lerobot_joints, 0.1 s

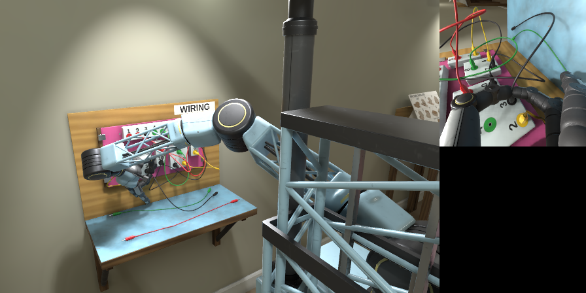R joints -95 66 51 65 -106 99 -47, -152 877 902, 77 46 -45, -50 -1 -87, 0, tips 0 -12 157, 30 102 173, 0 8 159, -30 102 173. Torso joints 334. Base. Camera -479 -199 1342, 49 82 -29, 86 -52 -1
{"j1.pos": -95.3, "j2.pos": 65.5, "j3.pos": 51.1, "j4.pos": 64.8, "j5.pos": -105.6, "j6.pos": 99.5, "j7.pos": -47.3, "grip.pos": 0, "thumb_x.pos": 0.0, "thumb_y.pos": -12.1, "thumb_z.pos": 156.8, "index_x.pos": 30.3, "index_y.pos": 101.6, "index_z.pos": 173.5, "middle_x.pos": 0.0, "middle_y.pos": 8.1, "middle_z.pos": 158.8, "ring_x.pos": -30.3, "ring_y.pos": 101.7, "ring_z.pos": 173.1, "t1.pos": 334.4, "forward.pos": 0.0, "left.pos": 0.0, "turn_left.pos": 0.0}

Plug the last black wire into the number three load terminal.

{"j1.pos": -95.7, "j2.pos": 66.2, "j3.pos": 50.7, "j4.pos": 62.7, "j5.pos": -105.8, "j6.pos": 98.8, "j7.pos": -48.5, "grip.pos": 0, "thumb_x.pos": 0.0, "thumb_y.pos": 1.4, "thumb_z.pos": 148.8, "index_x.pos": 30.3, "index_y.pos": 98.8, "index_z.pos": 175.0, "middle_x.pos": 0.0, "middle_y.pos": -14.4, "middle_z.pos": 144.3, "ring_x.pos": -30.3, "ring_y.pos": 96.2, "ring_z.pos": 175.6, "t1.pos": 334.6, "forward.pos": -0.1, "left.pos": 0.0, "turn_left.pos": 0.0}
